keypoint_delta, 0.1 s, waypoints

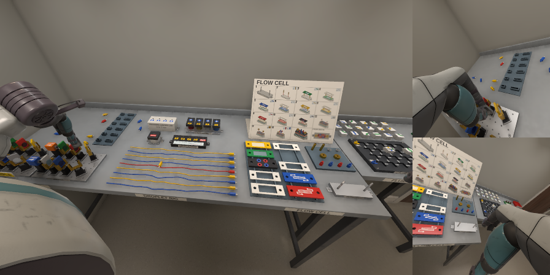R 480 338 184, 0 100 0, 59 0 81, 119, tips 21 -14 152, 30 130 154, 6 130 155. L -515 404 475, -6 100 8, 69 10 -72, 0, tips 21 -45 153, 25 -66 155, 9 -56 79. Base. Head 36 40. Camera 561, 0 64 77, 100 0 0

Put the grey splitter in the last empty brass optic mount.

R500500500500501500500501500t500500500 L496517456500500497500500497t501491498i502509497m500500500 B500500500 E498500
